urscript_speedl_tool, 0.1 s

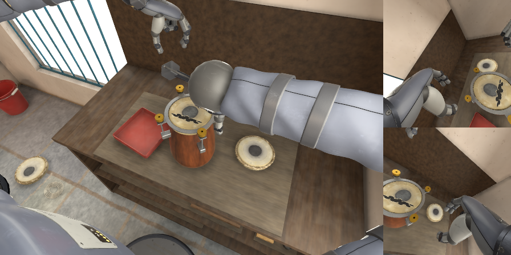R 72 402 321, 0 100 0, 59 0 81, 56, tips 15 11 125, 24 80 126, 6 83 125, -10 40 66, -21 39 60. L -70 334 546, 0 100 0, -90 0 -43, 56, tips 15 -11 125, 24 -80 126, 6 -83 125, -10 -40 66, -22 -39 60. Base. Camera 789, -3 80 60, 100 4 0

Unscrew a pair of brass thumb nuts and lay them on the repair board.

speedl(in_tool([0.060, -0.006, 0.054, 0.00, 0.02, 0.81]), a=5) # right
rq_move(132) # right
set_thumb([0.000, -0.046, 0.000]) # right
set_index([-0.001, -0.031, 0.000]) # right
set_middle([0.000, 0.024, 0.000]) # right
set_ring([0.000, 0.000, 0.000]) # right
set_little([0.000, 0.000, 0.000]) # right
speedl(in_tool([-0.005, -0.006, 0.103, -0.01, -0.01, 1.09]), a=5) # left
rq_move(132) # left
set_thumb([0.000, 0.046, 0.000]) # left
set_index([-0.001, 0.031, 0.000]) # left
set_middle([0.000, -0.024, 0.000]) # left
set_ring([0.000, 0.000, 0.000]) # left
set_little([0.000, 0.000, 0.000]) # left
set_base([0.000, 0.000, 0.00])
